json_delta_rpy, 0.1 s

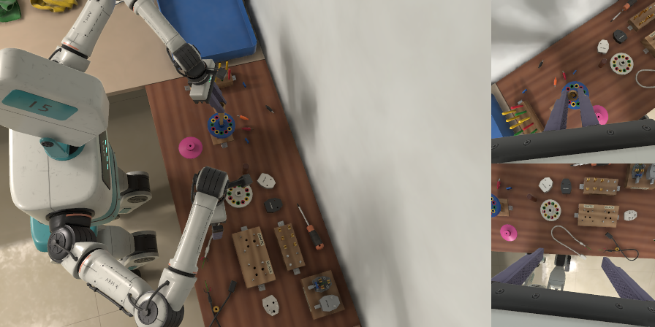R 410 -200 311, 0 0 -100, 0 -100 0, 128. L 497 172 220, 35 -14 -93, -36 -93 1, 21. Base. Camera 366 -513 1514, 12 34 -93, 98 -19 6

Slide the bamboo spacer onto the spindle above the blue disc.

{"left": {"position": {"x": 0.0, "y": 0.0, "z": -5.0}, "grip": 0.00}}
